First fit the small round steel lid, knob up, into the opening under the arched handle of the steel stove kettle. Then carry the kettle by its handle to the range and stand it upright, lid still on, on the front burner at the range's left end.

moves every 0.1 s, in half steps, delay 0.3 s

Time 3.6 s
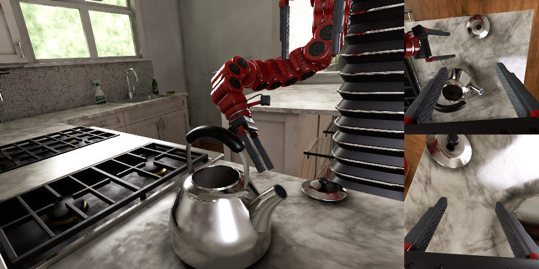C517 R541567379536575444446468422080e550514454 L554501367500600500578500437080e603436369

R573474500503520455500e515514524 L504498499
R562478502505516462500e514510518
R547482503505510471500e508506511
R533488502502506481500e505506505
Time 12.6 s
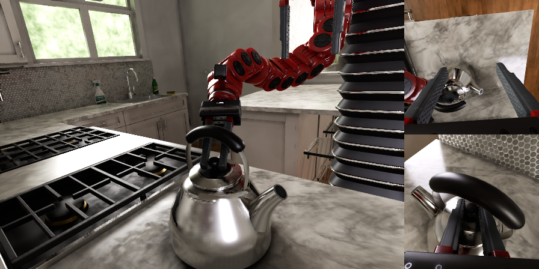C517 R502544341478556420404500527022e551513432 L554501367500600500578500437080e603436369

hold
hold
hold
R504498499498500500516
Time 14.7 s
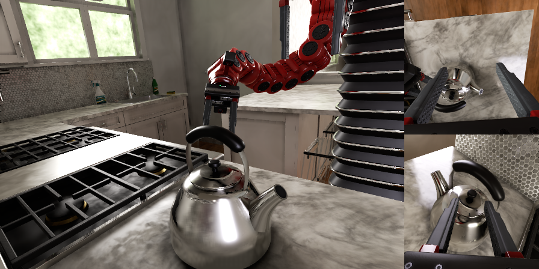C517 R506534358487548414402479503042e548514452 L554501367500600500578500437080e603436369

R496476489505462536500
R496474489505462536500
R496476489505462536500
R496476491505462536500
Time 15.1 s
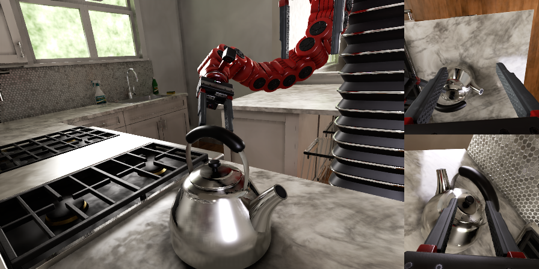C517 R505530356496549413410461483045e543511447 L554501367500600500578500437080e603436369

R496474491505462536503
R496478491504462534500
R498476490504462534500
R496478491504462534500
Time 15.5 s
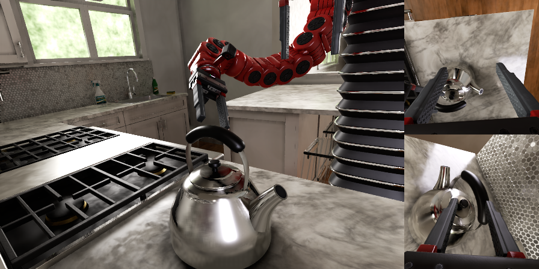C517 R504527354504550414424445465048e538506442 L554501367500600500578500437080e603436369

R499482494504468530500
R499482494503474524500
R501488496503484516500
R502490498502490510500
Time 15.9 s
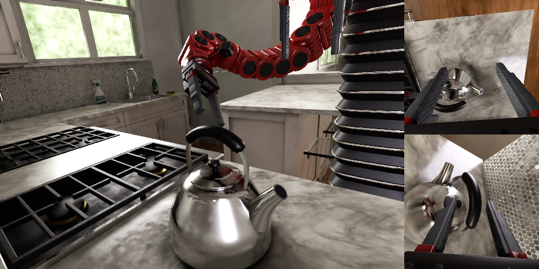C517 R503524353512554417444435450048e534499437 L554501367500600500578500437080e603436369

hold
hold
hold
hold
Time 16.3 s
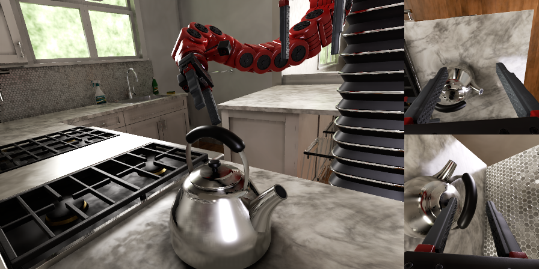C517 R502523352515556418455431444048e532495435 L554501367500600500578500437080e603436369

R506508487
R508520470500500498500
R514536448
R516544438500502498500
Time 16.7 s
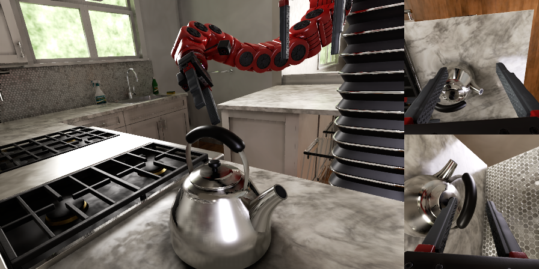C517 R502523352515556419456430444048e532495435 L554501367500600500578500437080e603436369

R517542440
R513534451
R510520469
hold
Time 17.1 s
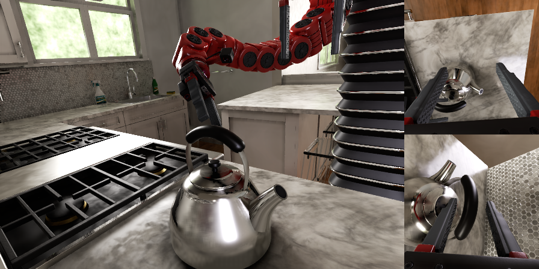C517 R504529343516556418455431444048e534497428 L554501367500600500578500437080e603436369

hold
R504498497500500500460
R502498500500500500460
R502496500500500500460
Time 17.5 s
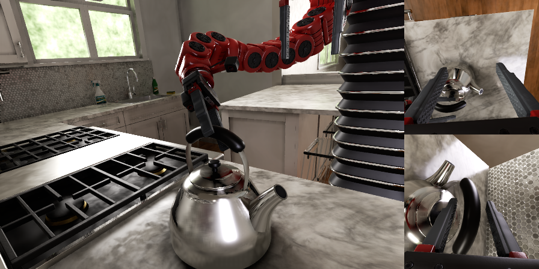C517 R505532340516556418454431444048e535497425 L554501367500600500578500437080e603436369

R502496502500500500460
R504496501500500500472
hold
hold
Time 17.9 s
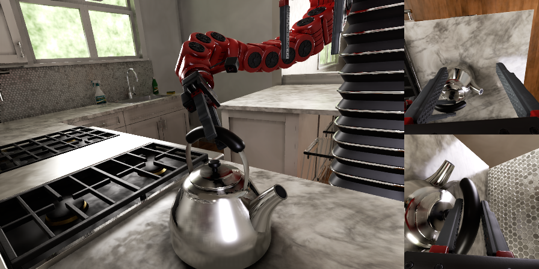C517 R505532339516556419455431444026e535497424 L554501367500600500578500437080e603436369

hold
R504480501
R504462501
R502432502
R496406509496502501500
R479400537496508501500
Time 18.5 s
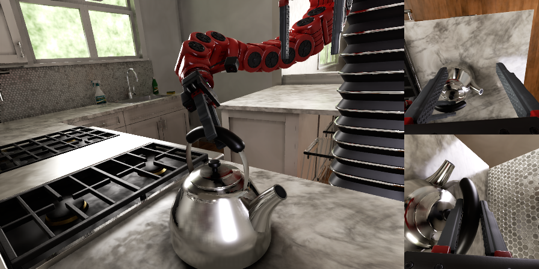C517 R505532339516556419455431444026e535497425 L554501367500600500578500437080e603436369

R458412569496516501500
R439438597498522500500
R426464614498526500500
R420480621498528500500
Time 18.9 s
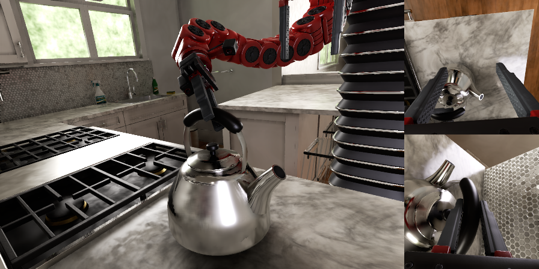C517 R503520342515556419453431444026e533491428 L554501367500600500578500437080e603436369

R418490626498528500500
R419494628498528500500
R420494625498528500500
R419494628498528500500e494488573
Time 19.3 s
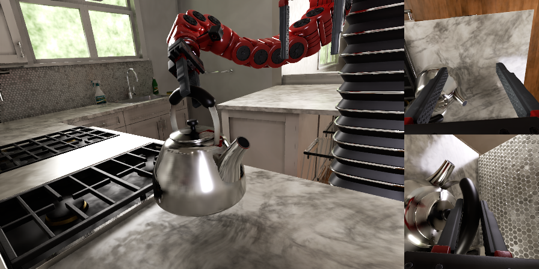C517 R492515358503556417446431451025e530491442 L553501367500600500578500437080e603436369

R420492625500528500500e491486567
R419492628500530500500e493480560
R421490627500530502500
R421492627498530502500
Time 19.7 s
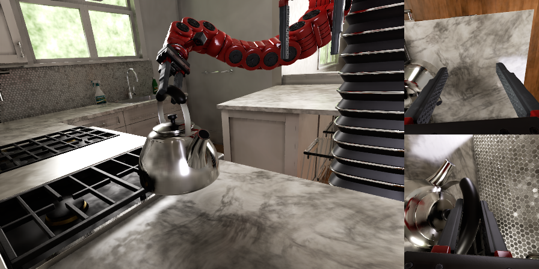C517 R478515377491555417440431460025e529491454 L554501367500600500578500437080e603436369

R421492627500528500500
R423494627500528500500
R427492618500526500500
R435494606500526502500
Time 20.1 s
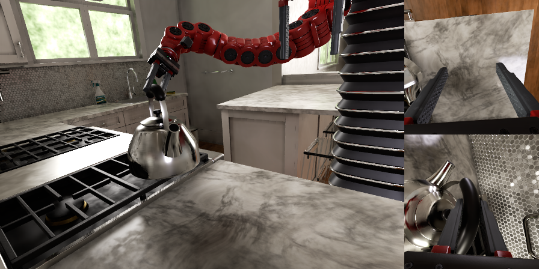C517 R465515397478555420435431470025e528488463 L553501367500600500578500437080e603436369

R448500589500520500500
R467506561500514500500
R483512536
R495512517500504500500
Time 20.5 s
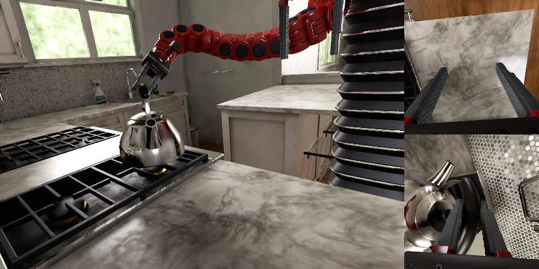C517 R453516415467556424431431479025e525484469 L553501367500600500578500437080e603436369

hold
hold
hold
R507492503
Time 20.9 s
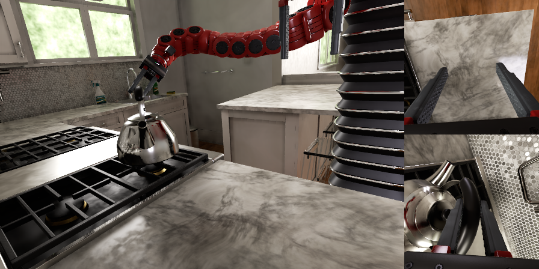C517 R449518421464556425430431482025e524484470 L553501367500600500578500437080e603436369

hold
R506494501
R506500501498500500500
R506508501
R504514501
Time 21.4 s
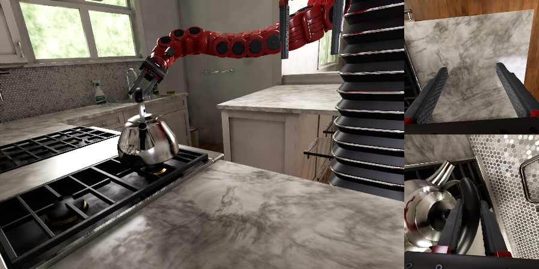C517 R449519421463556426430431482025e524484471 L553501367500600500578500437080e603436369

R505516503
R505512503
R507510503
hold
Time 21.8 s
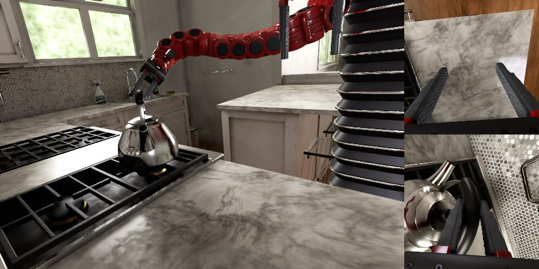C517 R449521421463556425430431483025e524486471 L553501367500600500578500437080e603436369

hold
hold
hold
R504494501
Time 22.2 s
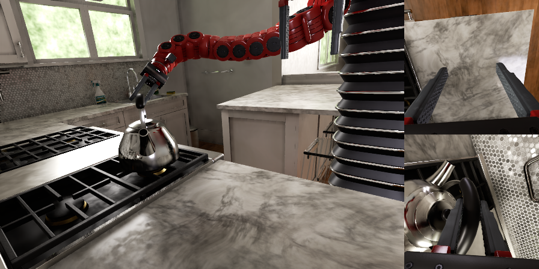C517 R449523421463556426430431483025e524487471 L554501367500600500578500437080e603436369

hold
hold
hold
R504496499500500500524
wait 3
R504498501
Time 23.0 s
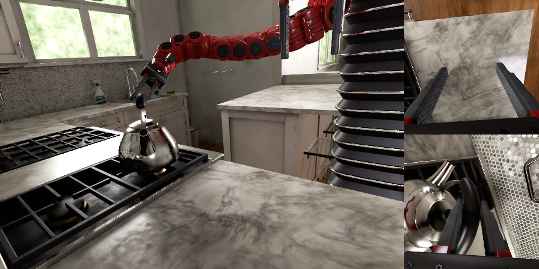C517 R449523421463556426430431483038e524487471 L554501367500600500578500437080e603436369

R511490512
R517480527
R527460544502500498500
R531438557504502497500
